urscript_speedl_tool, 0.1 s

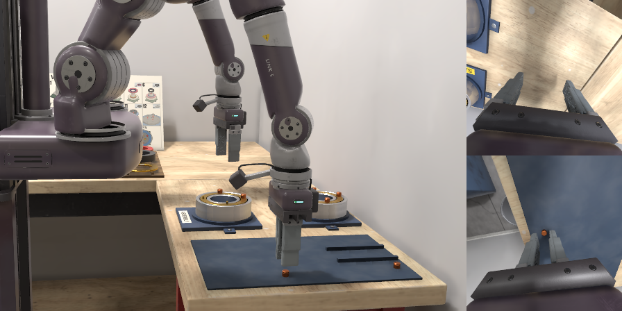R 104 348 908, 1 100 0, -19 0 98, 23. L -6 283 1465, 1 100 0, -38 0 93, 81. Base. Camera 390, 1 19 98, 100 -4 0

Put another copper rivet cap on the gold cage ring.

speedl(in_tool([0.001, 0.004, 0.058, 0.00, 0.00, 0.00]), a=5) # right
rq_move(192) # right
speedl(in_tool([0.000, 0.000, 0.000, 0.00, 0.00, 0.00]), a=5) # left
rq_move(36) # left
set_base([0.000, 0.000, 0.00])
